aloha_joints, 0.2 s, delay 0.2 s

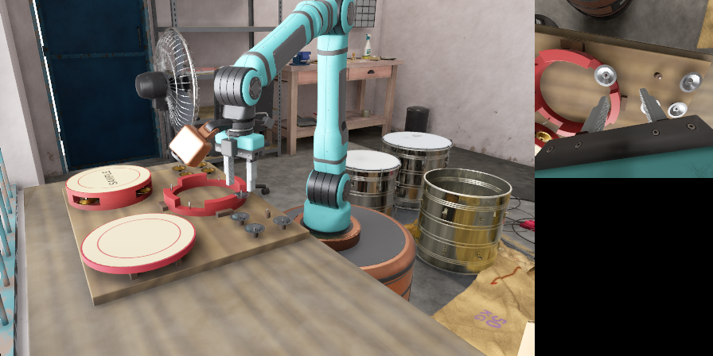R joints -29 -1 112 0 68 7, 556 277 88, 0 -1 -100, -38 92 -1, 54. Camera 931 1053 424, -47 -81 -35, -87 50 0
[-0.512, -0.010, 1.961, -0.007, 1.189, 0.120, 0.50]

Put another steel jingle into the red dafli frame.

[-0.572, 0.097, 1.862, 0.005, 1.177, 0.175, 0.50]
